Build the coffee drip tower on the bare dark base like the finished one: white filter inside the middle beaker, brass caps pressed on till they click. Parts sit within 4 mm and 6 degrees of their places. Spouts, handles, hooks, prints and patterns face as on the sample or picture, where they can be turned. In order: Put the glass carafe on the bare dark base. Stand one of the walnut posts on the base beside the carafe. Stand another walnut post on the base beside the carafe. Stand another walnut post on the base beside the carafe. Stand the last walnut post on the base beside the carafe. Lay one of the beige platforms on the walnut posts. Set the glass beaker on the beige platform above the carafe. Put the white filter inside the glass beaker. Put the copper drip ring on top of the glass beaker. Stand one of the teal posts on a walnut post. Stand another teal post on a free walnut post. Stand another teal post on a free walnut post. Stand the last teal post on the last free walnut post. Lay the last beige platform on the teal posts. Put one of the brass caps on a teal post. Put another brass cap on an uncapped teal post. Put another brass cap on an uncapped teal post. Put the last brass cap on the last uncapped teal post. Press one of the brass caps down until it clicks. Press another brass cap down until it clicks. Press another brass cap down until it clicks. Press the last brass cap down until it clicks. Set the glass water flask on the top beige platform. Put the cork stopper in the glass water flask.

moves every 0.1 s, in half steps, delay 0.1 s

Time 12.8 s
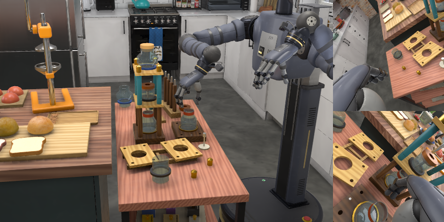C521 R526640630500600503407501464057t515511624i524582625m506582626r490541562l479539556e528594717 L590595561500600500594500533096t515512623i521394624m504394625r487393622l472396602e669602554

Rt500501500r500500502
R500498503t500505500i500496500m500495500r500500504l500500503
R496492517500504500500t500505500i500495500
R491484535500508503500t500505500i500495500m500494500
R485476559500512506500t500504500i500495500m500495500e490494546
R481466578498516507500t499500500i500499500m500499500e486476563
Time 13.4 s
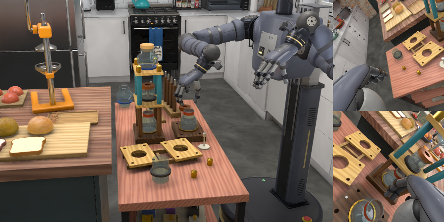C521 R525638634500600503406500467047t515515624i524578625m506577626r490541566l478539560e527593720 L590595561500600500594500533096t515512623i521394624m504394625r487393622l472396602e669602554

R478462589499520508500t500504500i500498500m500497499l501500499e484454573
R476460594501520507500t500502500m500499500l501500500e489442574
R477462595501520507500t500504500i500498500m500497500e496446573
R476462596501520507500t499500500i500499500m500501500e501454579
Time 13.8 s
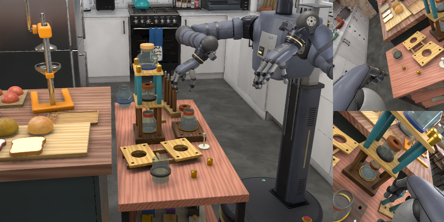C521 R520630653494600502402494480041t515519624i524575625m506574625r490541566l479539559e525585735 L590595561500600500594500533096t515512623i521394624m504394625r487393622l472396602e669602554

R477464598501520507500m500501500e508452581
R477468598501520507500e514460579
R477474598501520507500
R476482599501520507500
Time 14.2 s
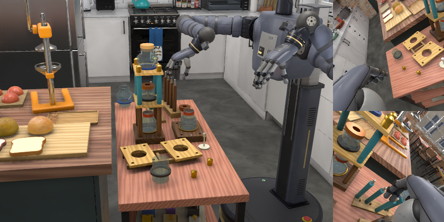C521 R514622675488599503401488495041t515519624i524574625m506574625r490541566l479539560e526575753 L590595561500600500594500533096t515512623i521394624m504394625r487393622l472396602e669602554

R474486600499522508500
R471492600499522508500t500501500
R470496599502522509500
R470502596502522509500
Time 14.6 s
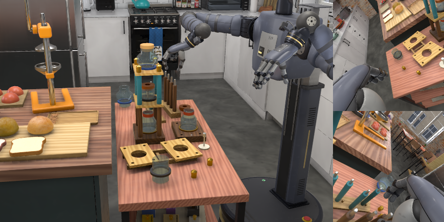C521 R508619697483598505402482512041t515519624i524574625m506574625r490541566l479539560e533574772 L590595561500600500594500533096t515512623i521394624m504394625r487393622l472396602e669602554

R474508582499522508500
R479514561499522508500
R488520532501516507500
R497522511501508504500
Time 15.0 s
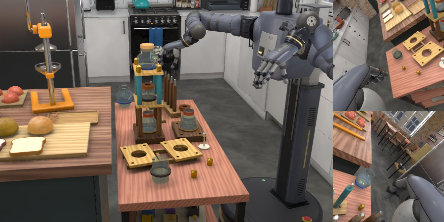C521 R503620715477597508407476528040t515520624i524574625m506574625r490541566l479539560e541576785 L590595561500600500594500533096t515512623i521394624m504394625r487393622l472396602e669602554

R499514501
hold
hold
hold
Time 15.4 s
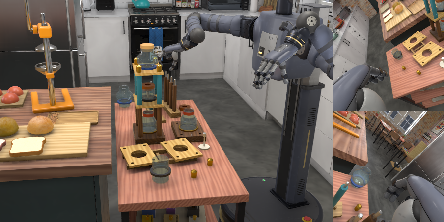C521 R502623717476597509409474531040t515520624i524574625m506574625r490541566l479539560e541578785 L590595561500600500594500533096t515512623i521394624m504394625r487393622l472396602e669602554

R501526499t500505500i500495500m500495500
R501552499
R500566500t500505500i500495500m500495500
R500568500t500505500i500495500m500495500
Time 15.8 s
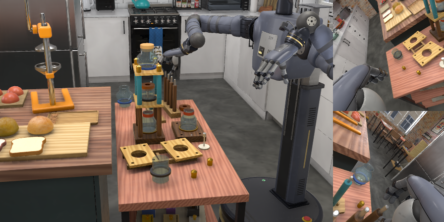C521 R502631717476597510409474531032t515524624i524570625m506570625r490541566l479539560e541580785 L590595561500600500594500533096t515512623i521394624m504394625r487393622l472396602e669602554

R501568499t500504500i500495500m500495500
R501562499t500504500i500495500m500495500
R500546500t500505500i500495500m500495500
R500530500t500505500i500495500m500495500
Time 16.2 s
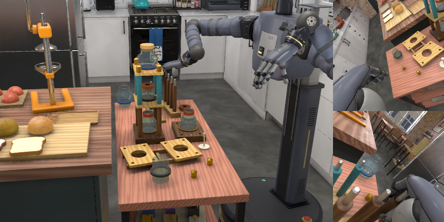C521 R502645717476597510408474531021t515528625i524564625m506564625r490541566l479539560e540586783 L590595561500600500594500533096t515512623i521394624m504394625r487393622l472396602e669602554

R500514500t500505500i500495500m500495500
Rt500500499i500495500m500499500
Rt500503499i500499499m500498499
Rt501508498i499497499m500496498r500500498l500500499
Rt501511497i499497498m500495497r500500497l500500497
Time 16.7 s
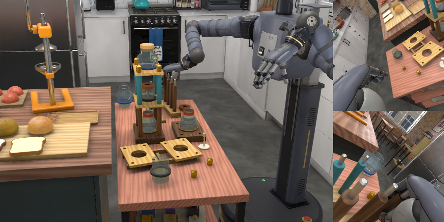C521 R502648717476597509409474531015t515531624i524560626m506561626r490541566l479539560e540588783 L590595561500600500594500533096t515512623i521394624m504394625r487393622l472396602e669602554

R501496501i499496499l501500497
R500482500t501510497i499495498m499494498r500500497
R500468500r500500497l501501497e499478501
R500456500t501510497e500474503
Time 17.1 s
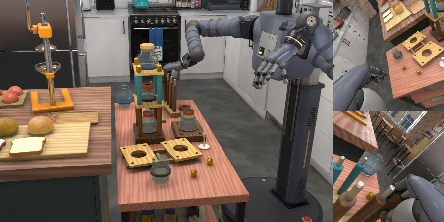C521 R502645717476597509408474531013t515533624i524560625m506561625r490540562l479539556e540587783 L590595561500600500594500533096t515512623i521394624m504394625r487393622l472396602e669602554

R499446499r500500497l500500498
R492432497500496500500l500500498
R482420492500494500500r500501497l500500498
R474414477500492500500
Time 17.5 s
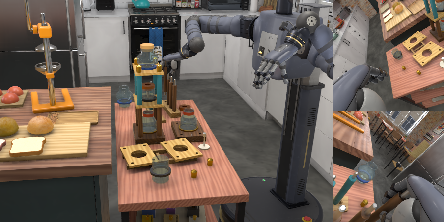C521 R501632716476597509408474529013t515533624i524560625m506561625r490540559l479540553e540581784 L590595561500600500594500533096t515512623i521394624m504394625r487393622l472396602e669602554

R468418461500490500500
R478434442500490500500t500510497r499501498l500501499
R495452425500492500500
R514470413500492500500e460478425
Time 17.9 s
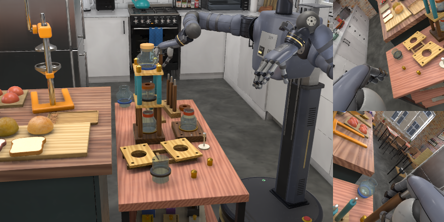C521 R496616706475597507406474523013t515533624i524560625m506561626r490542557l479540552e537575779 L590595561500600500594500533096t515512623i521394624m504394625r487393622l472396602e669602554

R527484407500494500500e463462413
R533492404500494500500r500501499l500501499e470440403
R534496403500494500500e479434401
R534502403500494500500e488440396
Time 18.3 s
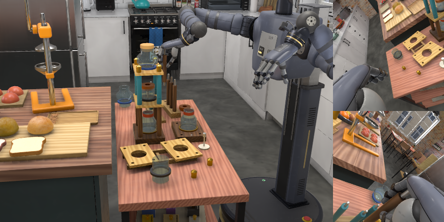C521 R501613685475597506405475518013t515533624i524560625m506561626r490542556l478541551e529566760 L590595561500600500594500533096t515512623i521394624m504394625r487393622l472396602e669602554

R531506403500494500500e490466399
R526510402499492501500e493494402
R521514404499492501500e497506406
R517518402500492500500
